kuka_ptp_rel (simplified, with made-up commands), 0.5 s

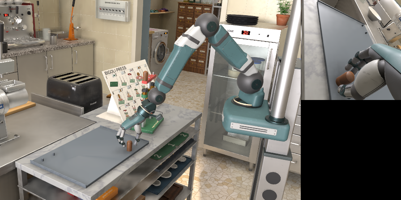R joints -31 39 114 -10 0, 519 299 45, 0 0 -100, 85 52 0, 35, tips 15 22 124, 24 71 125, 6 72 125. Torso joints 708. Base. Camera 110 1444 670, 26 -91 -33, -95 -29 6

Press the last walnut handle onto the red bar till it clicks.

GRIP(19.9)
SET_thumb({thumb_x 0.0, thumb_y 6.9, thumb_z 0.0})
SET_index({index_x 0.0, index_y -9.1, index_z 0.0})
SET_middle({middle_x 0.0, middle_y -9.0, middle_z 0.0})
